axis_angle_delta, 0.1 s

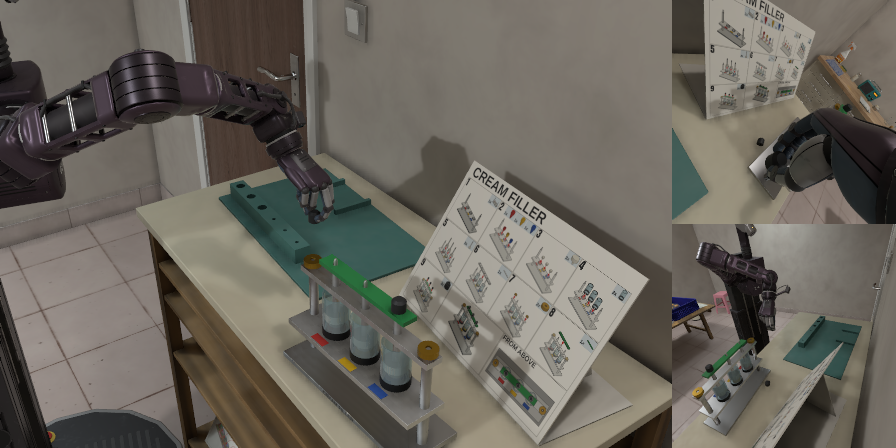R 533 -287 222, 0 1 -100, 52 -86 -1, 15, tips 13 25 104, 20 52 105, 5 53 105, -8 34 48, -18 34 44. Base. Camera 204 -1329 862, 28 81 -52, 94 -34 -1

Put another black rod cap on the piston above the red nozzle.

position: -0.7 -6.2 1.9; rotation: 0.06 0.04 -1.00 1.0; gripper: 0.0; thumb: 0.2 1.4 -0.4; index: -0.1 -0.8 -0.3; middle: 0.0 -0.6 -0.2; ring: 0.0 0.0 0.0; little: 0.0 0.0 0.0
base: 0.0 0.0 0.0
